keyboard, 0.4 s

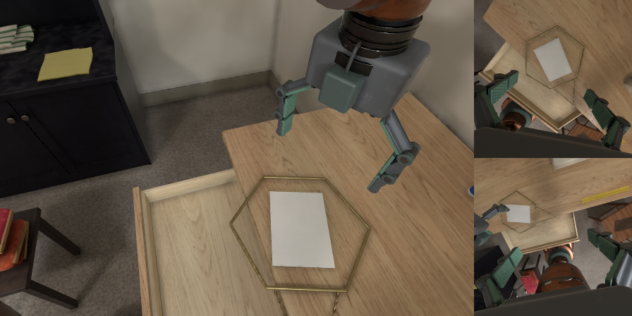R 132 83 -4, 0 100 0, 29 0 -96, 138. L 127 318 248, 0 100 0, 74 0 -67, 138. Camera 1333, -1 79 61, 100 1 0

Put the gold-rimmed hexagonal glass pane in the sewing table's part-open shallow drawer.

R> d2 r29 L> d1 r30
